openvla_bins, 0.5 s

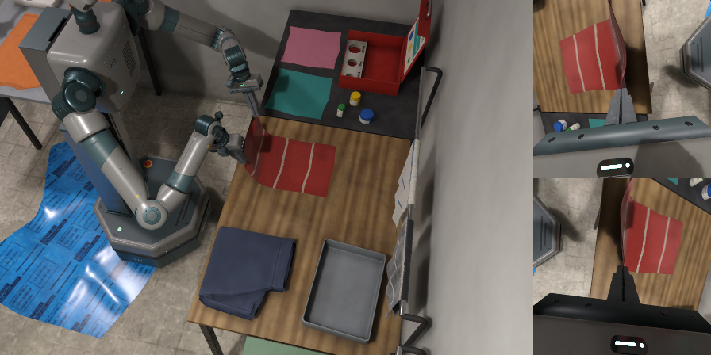R -90 -67 1841, 40 39 83, 91 -3 -42, 2. L -39 -256 1962, 30 73 61, -91 2 42, 2. Base. Camera 2436, -2 -54 -84

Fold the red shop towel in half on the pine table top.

134 126 122 134 109 141 1 134 126 122 132 109 141 4 128 128 128
